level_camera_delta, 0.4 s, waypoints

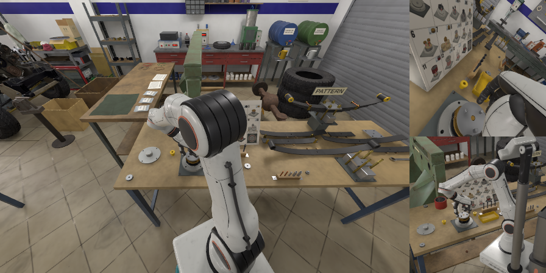R -66 617 520, 0 100 0, 100 0 3, 51, tips 21 16 177, 21 115 178, 9 62 105, -14 57 93, -30 56 85. Base. Camera 720, 0 69 73, 100 0 0

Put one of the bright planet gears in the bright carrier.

R500483500500500500498t500502500i500500500m500500500r500500501l500500500
